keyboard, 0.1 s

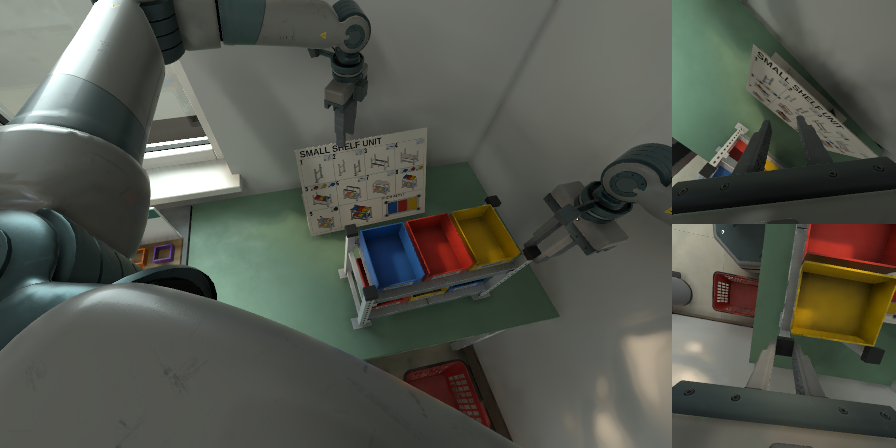R 449 580 287, 0 100 0, -23 0 97, 27. L 23 522 598, 0 100 0, 45 -1 89, 43. Base. Head 27 58. Camera 870, 0 85 53, 100 0 0

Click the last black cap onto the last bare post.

R> f1 s1 x27
